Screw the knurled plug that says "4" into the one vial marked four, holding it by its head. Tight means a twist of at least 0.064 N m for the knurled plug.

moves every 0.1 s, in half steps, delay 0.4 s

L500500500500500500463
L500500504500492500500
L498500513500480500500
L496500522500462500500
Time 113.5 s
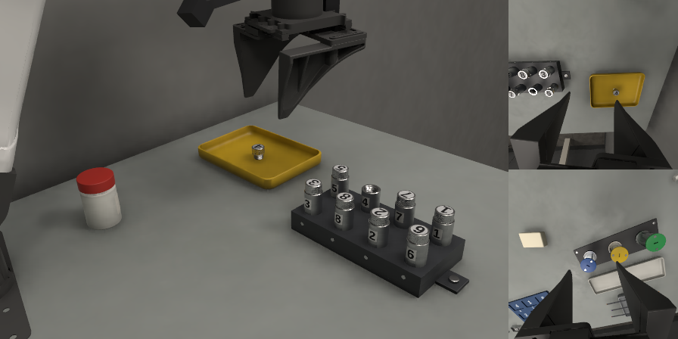C528 R577552264500600501449499586075 L501554391501600500448501585075

L495502533500444500500
L495504538499430502500
L494506539499422502500
L494510539499418502500
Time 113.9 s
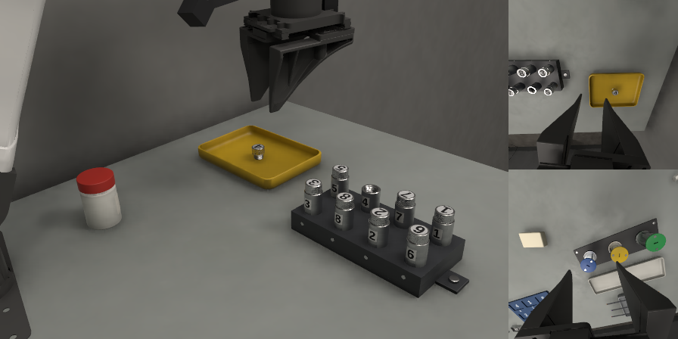C528 R577552264500600501449499586075 L500553393502600500443501582038

L492512538499416502500
L495516538501414503500
L498520539502414501500
L501526538502412501500
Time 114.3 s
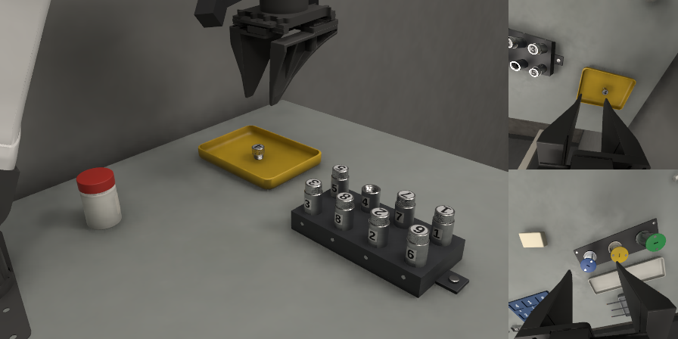C528 R577552264500600501449499586075 L499554399502600500420501560038

L501532538502412501500
L505536536503412499500
L505540531504412500500
L507542526504414500500
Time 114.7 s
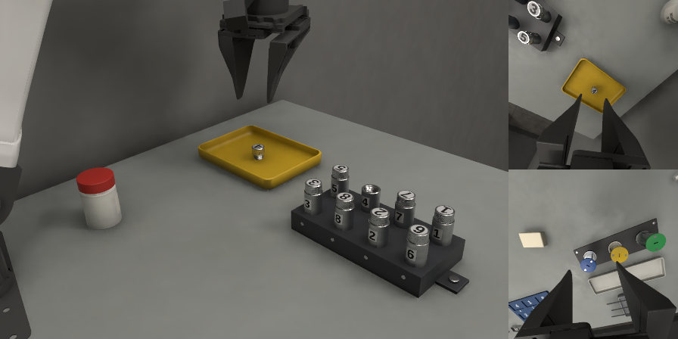C528 R577552264500600501449499586075 L497556404500600500403500526038

L511540523505418498500
L512532521505428498500
L513526518506438496500
L513520515506452496500
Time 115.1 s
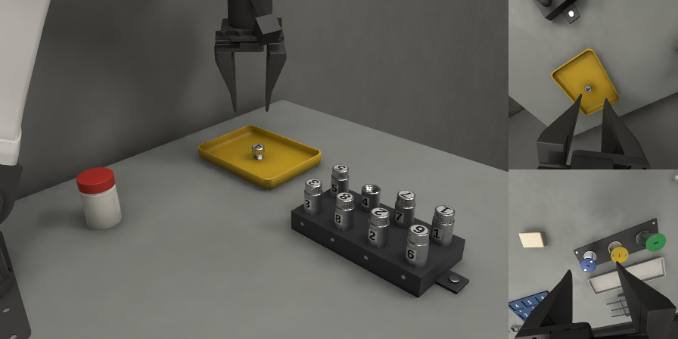C528 R577552264500600501450499586075 L496562408498600499401498487038

L510512512506464496500
L508508511505476498500
L506502510505484498500
hold
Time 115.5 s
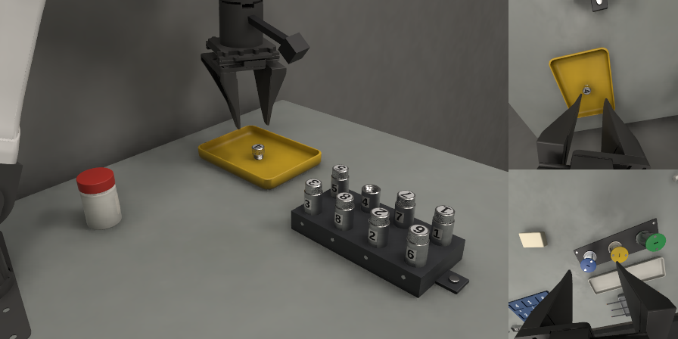C528 R577552264500600501450499586075 L497567409498600499409498458038

hold
hold
hold
L503516513
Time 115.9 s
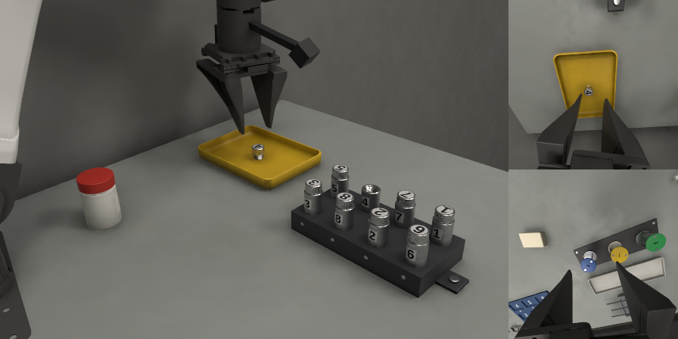C528 R577552264500600501449499586075 L497568409499600500413499450038

L504534518502498496500
L506548519
L508554520501500494500
L510544516
L510532512
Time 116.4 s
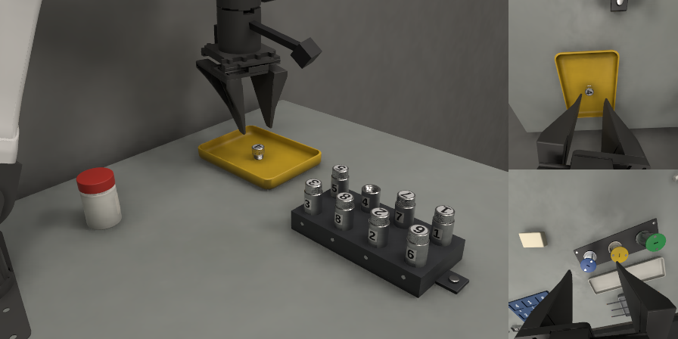C528 R577552264500600501449499586075 L498568410499600500414499449038

L511520510
hold
hold
L505504503
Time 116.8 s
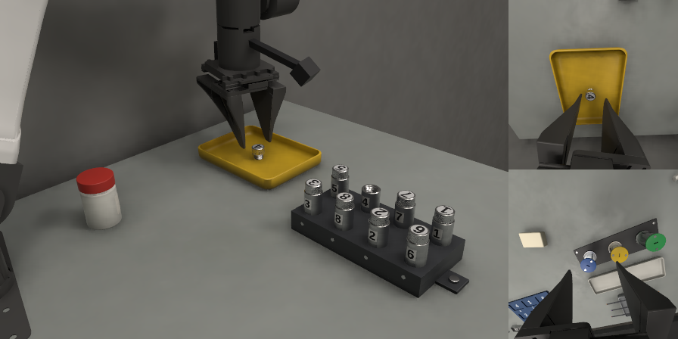C528 R577552264500600501450499586075 L497575412499600500414499448038

hold
hold
L502504496498500499490
L502504496498500499476
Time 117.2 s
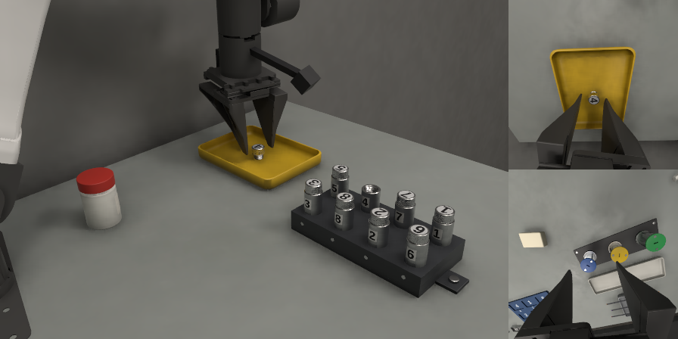C528 R577552264500600501449499586075 L498577412501600501414501448038

hold
L502504496
hold
L502504496499500497496
hold
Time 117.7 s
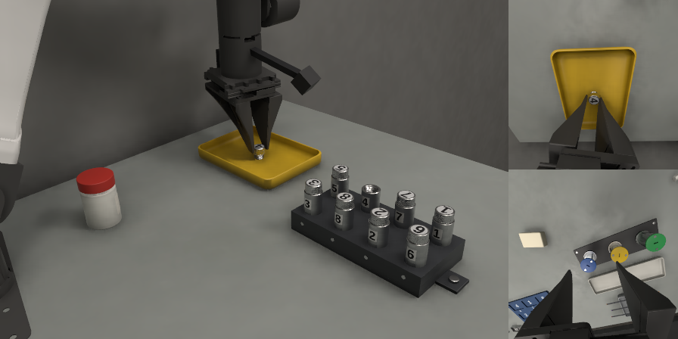C528 R577552264500600501450499586075 L498577412501600501414501449017

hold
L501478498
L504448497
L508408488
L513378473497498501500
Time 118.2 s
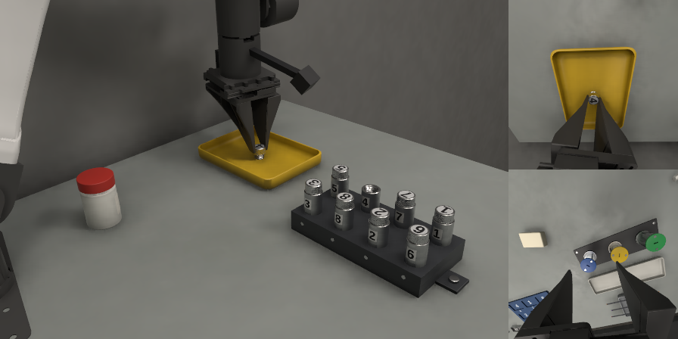C528 R577552264500600501450499586075 L498577412502600501414502448017

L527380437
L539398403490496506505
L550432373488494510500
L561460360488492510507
